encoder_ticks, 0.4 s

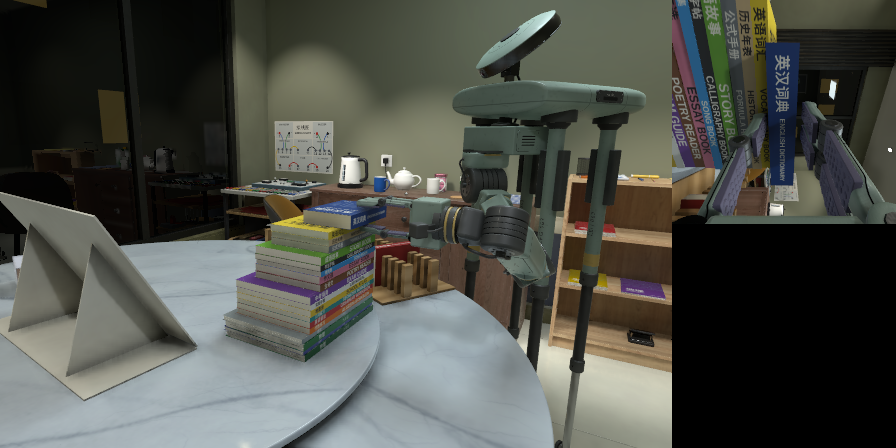R joints -68 63 39 67 53 86 -27, 785 266 226, 53 -85 0, 0 0 100, 37. Torso joints 599. Base. Camera 1203 956 379, -44 -88 -21, -90 45 1
1274,2760,2490,2808,2656,3031,1739,37,599,0,0,2048

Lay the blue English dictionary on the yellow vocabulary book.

1258,2818,2492,2777,2659,3069,1718,37,599,0,0,2048
